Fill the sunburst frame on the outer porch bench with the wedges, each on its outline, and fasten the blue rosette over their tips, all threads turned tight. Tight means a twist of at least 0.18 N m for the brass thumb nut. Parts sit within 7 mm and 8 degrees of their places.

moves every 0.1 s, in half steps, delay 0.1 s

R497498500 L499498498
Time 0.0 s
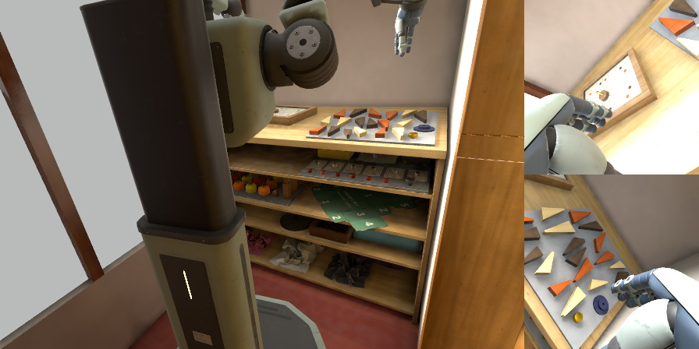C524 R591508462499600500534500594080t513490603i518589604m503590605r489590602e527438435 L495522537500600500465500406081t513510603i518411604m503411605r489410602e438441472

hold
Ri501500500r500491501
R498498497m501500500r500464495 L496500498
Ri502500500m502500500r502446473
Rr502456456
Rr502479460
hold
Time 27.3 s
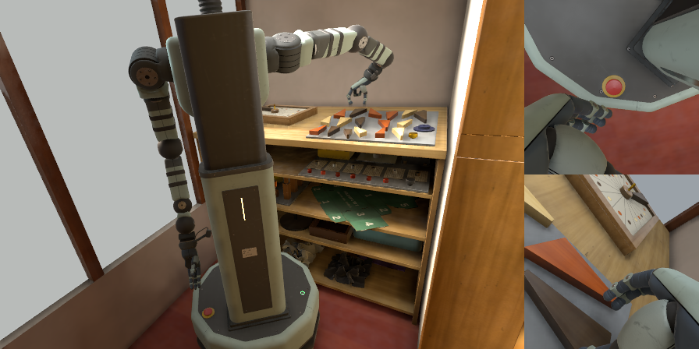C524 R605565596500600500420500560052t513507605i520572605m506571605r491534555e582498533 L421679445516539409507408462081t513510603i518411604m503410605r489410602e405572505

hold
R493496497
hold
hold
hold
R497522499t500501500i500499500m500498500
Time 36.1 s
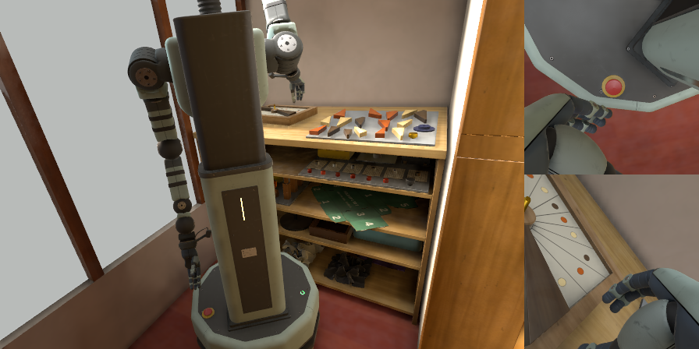C524 R535555593500600500545500589045t513510605i520568605m505568605r491534555e515444544 L421679445516539409507408462081t513510603i518411604m503410605r489410602e405572505

R545500426499436498500e613496458
R542500421499434498500e604504455
R542500409497432499500e592510458
R543500399500428500500e570514472
R540498392500426500500e547522496
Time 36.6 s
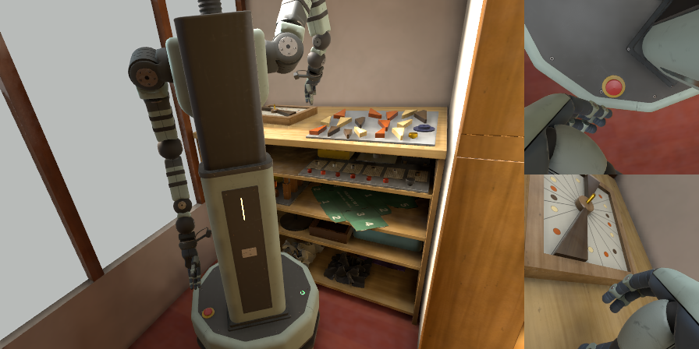C524 R547555573500600499488501599045t513510605i520568605m505568605r491534555e544442532 L421679445516539409507408462081t513510603i518411604m503410605r489410602e405572505

R540498384500426500500e532530520
R538498381500428500500e529538531
R535504380500430500500e538540519
R534518386500434500500
R527534405498444501500
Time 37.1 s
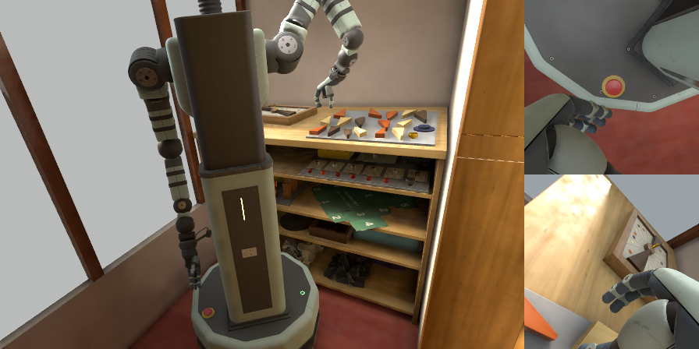C524 R557556544500600501430499572045t513510605i520568605m505568605r491534555e554450535 L421679445516539409507408462081t513510603i518411604m503410605r489410602e405572505

R515546438497464499500
R506544472499484498500
R501526490
hold
hold
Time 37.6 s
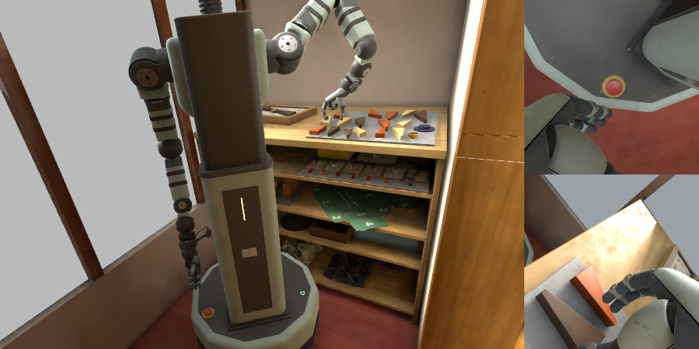C524 R562565530500600501413499549045t513510605i520568605m505568605r491534555e565460535 L421679445516539409507408462081t513510603i518411604m503410605r489410602e405572505

hold
hold
R497498499500498500500
hold
R497498499500500500500
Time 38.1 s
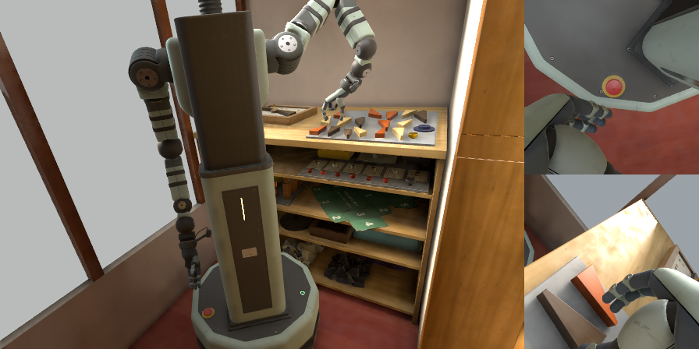C524 R562565530500600500413500549045t513510605i520568605m505568605r491534555e565460535 L421679445516539409507408462081t513510603i518411604m503410605r489410602e405572505

hold
hold
R496522498500502500500t500501500i500499500m500499500
R496546498t500504500i500495500m500495500
R498552497500502500500t500505500
R499542498i500495500m500495500
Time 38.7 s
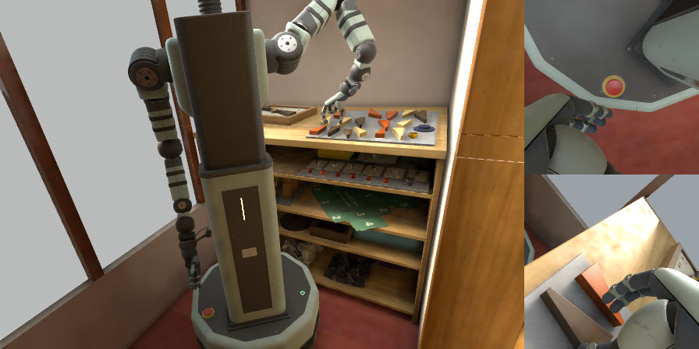C524 R561570530500600500413499550043t513511605i520567605m505567605r491534555e568464535 L421679445516539409507408462081t513510603i518411604m503410605r489410602e405572505

R499522498t500505500i500495500m500495500
Rt500505500i500495500m500495500
Ri500495500m500495500
Rt500505500i500495500m500495500
Rt500505500i500495500m500495500
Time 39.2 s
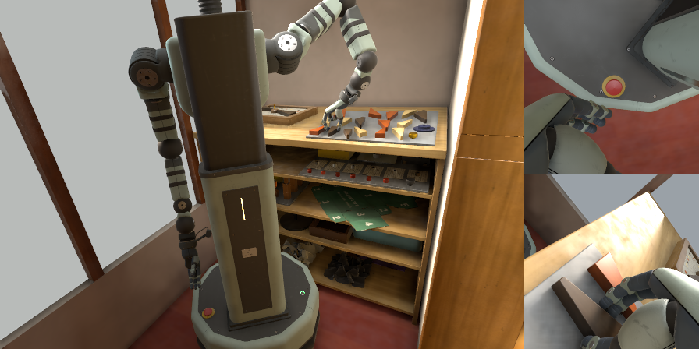C524 R561576530500600500414500550028t513518605i520559605m505559605r491534555e571468535 L421679445516539409507408462081t513510603i518411604m503410605r489410602e405572505

Rt500501500i500495500m500499500
Ri500494500
Rt500506499i500498500m500497499
Rt500512497i499498499m500495498r500500499
R499494498t501516496i499496498m500493498r500500497
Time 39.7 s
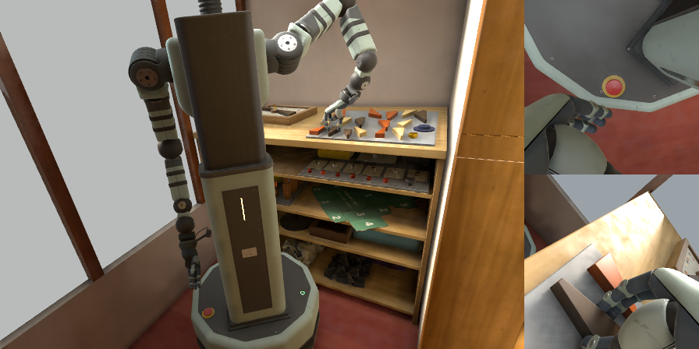C524 R561576530500600500414500550025t513518605i520554606m505557606r491534555e571468535 L421679445516539409507408462081t513510603i518411604m503410605r489410602e405572505

R499472498
R498446501500502500500t501513497i499494498
R500418514500506500500m499492497r500500498
R504404533500510500500r500500498
R514414567502520499500
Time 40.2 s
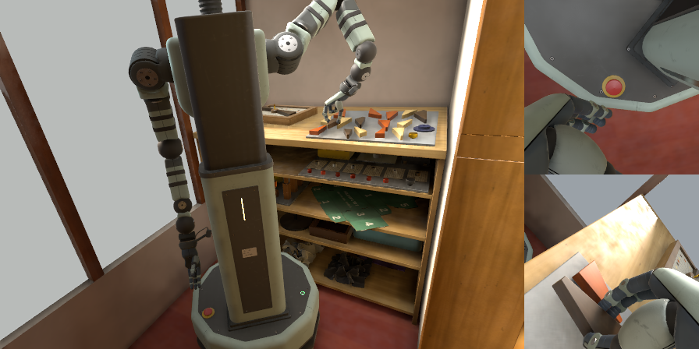C524 R562566532500600500415500552023t513521605i520555605m506557606r491534552e565460536 L421679445516539409507408462081t513510603i518411604m503410605r489410602e405572505

R524436594502530499500r500500498
R528464608500534500500
R526486604500534500500r500501498
R520496587503528501500
R514498562503522501500
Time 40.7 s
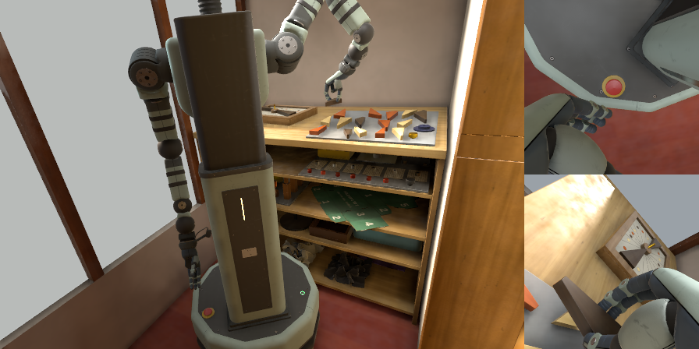C524 R567551555500600499430500571022t513520605i520555605m505557606r491534549e555450534 L421679445516539409507408462081t513510603i518411604m503410605r489410602e405572505

R506498532r500501498
hold
R499498498
hold
hold
hold
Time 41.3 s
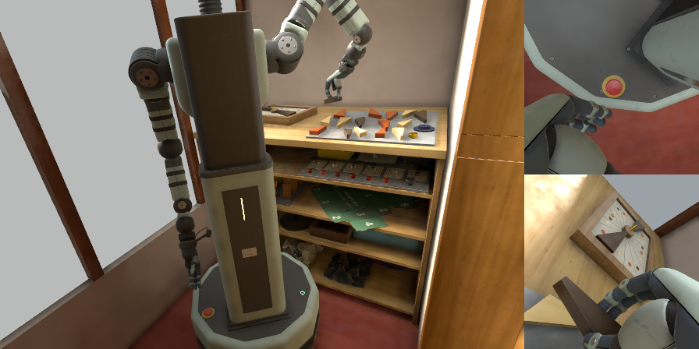C524 R569551563500600500437499577022t513520605i520555605m505557606r491536547e555451535 L421679445516539409507408462081t513510603i518411604m503410605r489410602e405572505

hold
R500500496
hold
R498498497
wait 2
B500500501
B500500503
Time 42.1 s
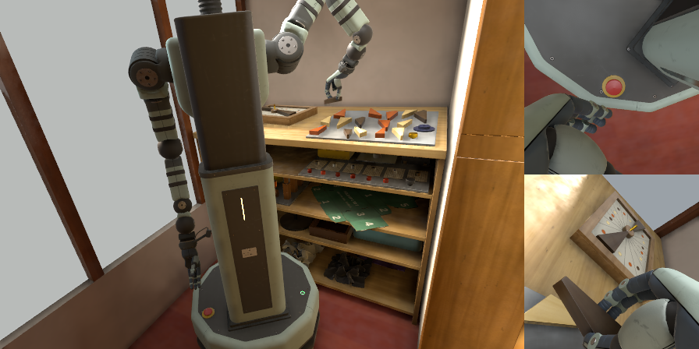C524 R569551563500600500437499577022t513520605i520555605m505557606r491536547e555451535 L421679445516539409507408462081t513510603i518411604m503410605r489410602e405572505

B500500505
B501500507
B501500510
B501500512
B500500514
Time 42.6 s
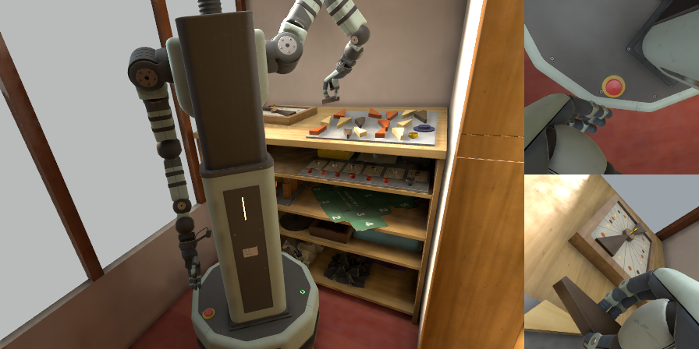C524 R567551566500600500435499576022t513520605i520555605m505557606r491536547e554451537 L422679444518539410508408462081t513510603i518411604m503410605r489410602e404572504

B501500516
B501500517
B501499517
B501499517
B501500517
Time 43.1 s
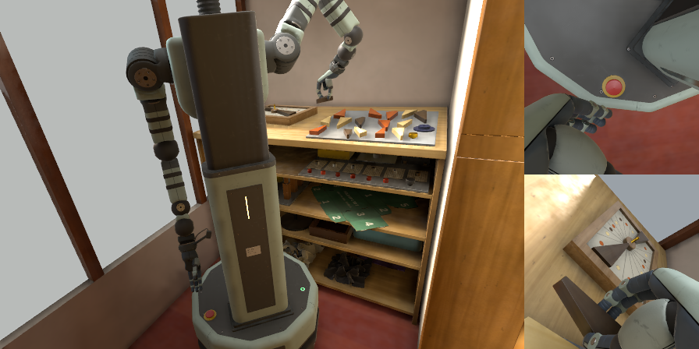C524 R561551572500600500430500572022t513520605i520555605m505557606r491536547e550451542 L423679442523539411510408462081t513510603i518411604m503410605r489410602e402572501

B501500516
Rt500513497r500501500 B500500515
B500500513
B501500511
B501500509
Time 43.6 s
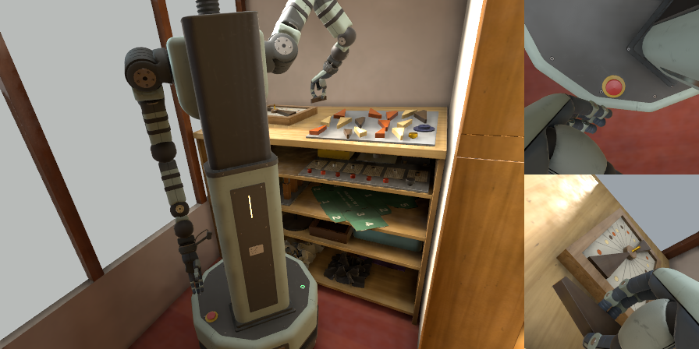C524 R556551577500600500427499568022t513520605i520555605m505557606r491536547e546451547 L425679440528539412512408463081t513510603i518411604m503410605r489410602e401572497

B500500507
B500500505
hold
B500500502
B500500503
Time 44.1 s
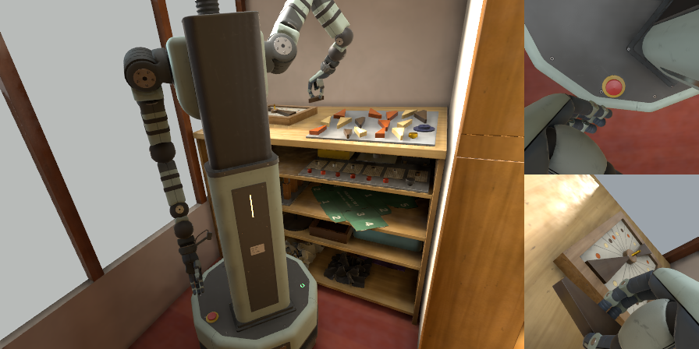C524 R554551579500600500425499566022t513520605i520555605m505557606r491537547e544451549 L426679440530539413513408463081t513510603i518411604m503410605r489410602e400572496

B500500506
B501500509
B501500511
B501500513
B500500515
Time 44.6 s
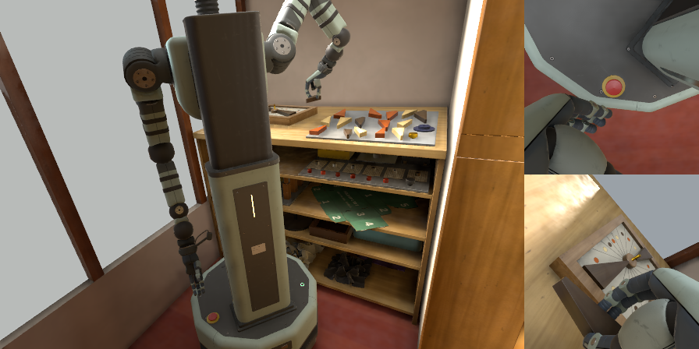C524 R550551582500600500423499564022t513520605i520555605m505557606r491537547e542451551 L427679439532539414514408464081t513510603i518411604m503410605r489410602e400572495

B501499516
B501499516
B501500517
B501500518
B501500517
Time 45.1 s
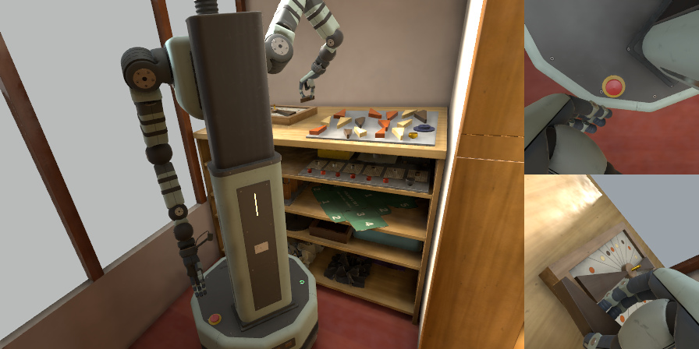C524 R544551588499600500420499560022t513520605i520555605m505557606r491537547e538451556 L429679437537539416516408465081t513510603i518411604m503410605r489410602e399572491

B501500516
B501500515
B500500514
B500500513
B500500511
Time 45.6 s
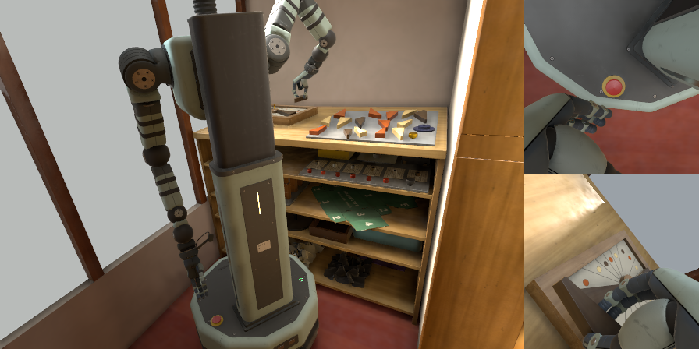C524 R537551592500600500416500555022t513520605i520555605m505557606r491537547e532451560 L431679435542539418518408465081t513510603i518411604m503410605r489410602e398572488

B501500508
B501500505
hold
B500500505
B500499516
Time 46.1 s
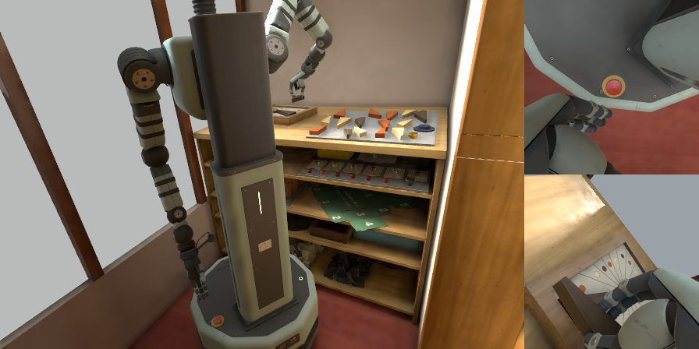C524 R534551594500600500415500553022t513520605i520555605m505557606r491537547e530451562 L432679435544539419519408466081t513510603i518411604m503410605r489410602e397572486

B501499526
B501500525
B501500513
hold
hold
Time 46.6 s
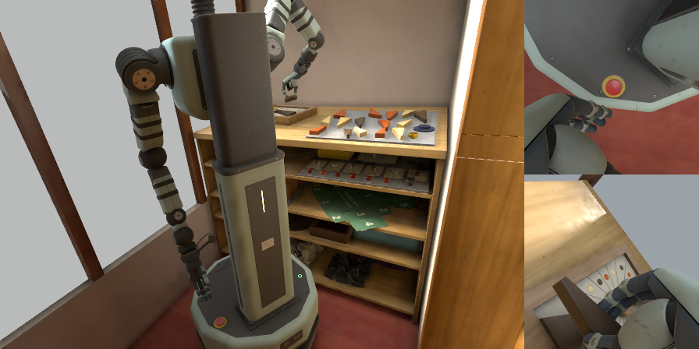C524 R526551598500600500412500547022t513520605i520555605m505557606r491537547e524451566 L434679433549539422521408467081t513510603i518411604m503410605r489410602e397572482

hold
hold
hold
R493500519
R492502544
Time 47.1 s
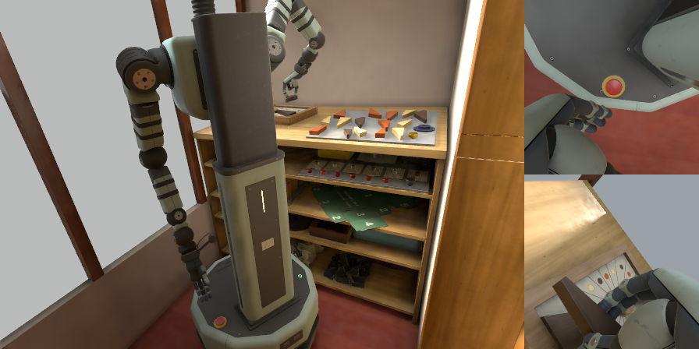C524 R527551599500600500412500548022t513520605i520555605m505557606r491537547e525451566 L434679433549539422521408467081t513510603i518411604m503410605r489410602e397572482

R488504571
R485506588
R482506603
R479506609
R477506612
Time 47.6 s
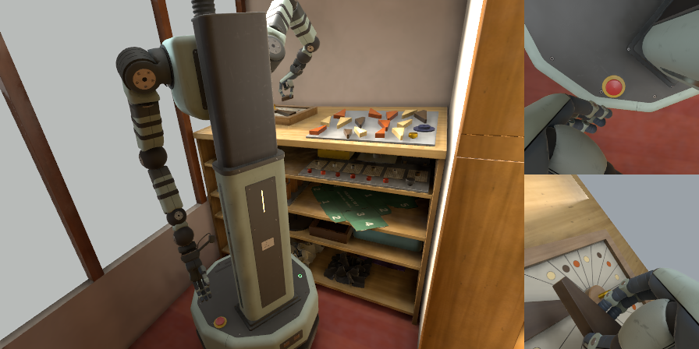C524 R523553621500600500412500547022t513520605i520555605m505557606r491537547e526457572 L434679433549539422521408467081t513510603i518411604m503410605r489410602e397572482

R479510611
R483520600
R487532584
R491540550
R496540523
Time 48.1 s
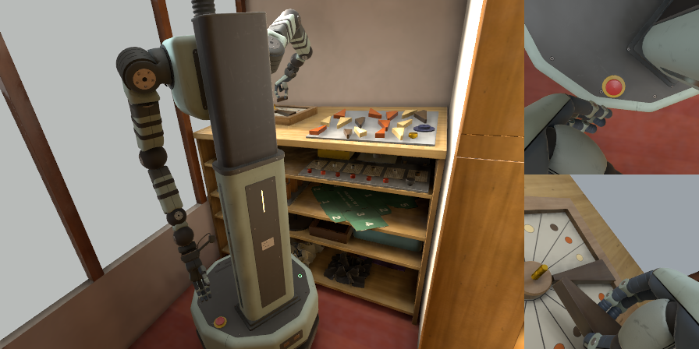C524 R518559647500600499412500547022t513520605i520555605m505557606r491537547e530475582 L434679433549539422521408467081t513510603i518411604m503410605r489410602e397572482

R499524504
R500506498
hold
hold
hold
hold
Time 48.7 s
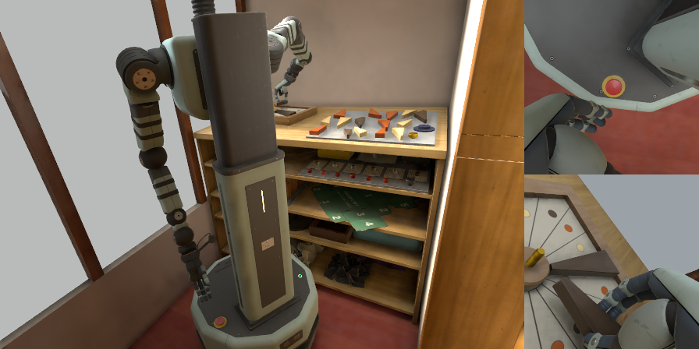C524 R518564649500600500412500548022t513520605i520555605m505557606r491537547e530481584 L434679433549539422521408467081t513510603i518411604m503410605r489410602e397573482

R496500499504496497500
R493504497506490497500
R493510495507492495500
R495512493511496494500
R494508491
R496502489
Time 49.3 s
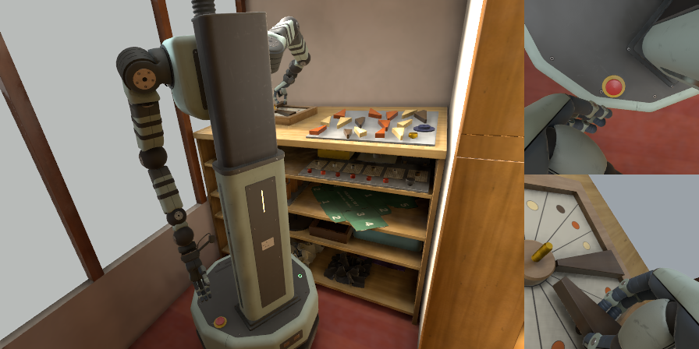C524 R517566649503600505410500543022t513520605i520555605m505557606r491537547e528480585 L434679433549539422521408467081t513510603i518411604m503410605r489410602e397573482

R496500489
R496502491
R497504496496500503500
R500508498492500503500
R500512500491500504500
